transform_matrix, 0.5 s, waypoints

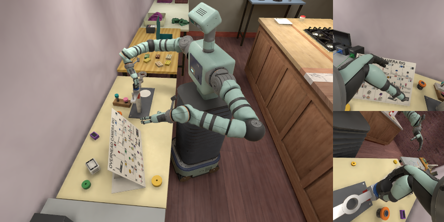R 458 -148 1029, 0 -1 -100, -13 99 -1, 36, tips 12 16 104, 18 64 106, 3 65 105. L 442 250 1102, 25 -78 -57, -96 -29 -2, 81, tips 13 10 103, 18 -89 104, 3 -89 105. Base. Camera 540 883 1762, -20 -68 -70, -96 29 -1
right matrix: -0.992 -0.125 -0.004 0.458 -0.125 0.992 -0.008 -0.148 0.005 -0.007 -1.000 1.029; gripper: 0.036; thumb: 0.012 0.016 0.104; index: 0.018 0.064 0.106; middle: 0.003 0.065 0.105
left matrix: 0.152 -0.957 0.245 0.442 -0.552 -0.288 -0.782 0.250 0.820 -0.016 -0.572 1.102; gripper: 0.081; thumb: 0.013 0.010 0.103; index: 0.018 -0.089 0.104; middle: 0.003 -0.089 0.105
base: 0.000 0.000 0.000

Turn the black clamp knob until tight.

right matrix: -0.555 0.832 -0.001 0.459 0.832 0.555 -0.003 -0.146 -0.002 -0.002 -1.000 1.029; gripper: 0.021; thumb: 0.015 0.032 0.100; index: 0.017 0.051 0.103; middle: 0.003 0.057 0.103
left matrix: 0.153 -0.957 0.245 0.442 -0.553 -0.289 -0.782 0.251 0.819 -0.016 -0.574 1.102
base: 0.000 0.000 -0.001
